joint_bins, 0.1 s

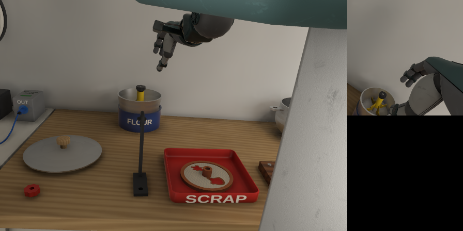R joints -1 58 140 -85 17, 498 30 245, 51 18 -84, 86 -22 47, 49, tips 15 15 124, 24 79 125, 6 79 125. Torso joints 901. Camera -205 274 384, 86 -36 -37, -36 -93 9

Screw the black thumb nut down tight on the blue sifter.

done
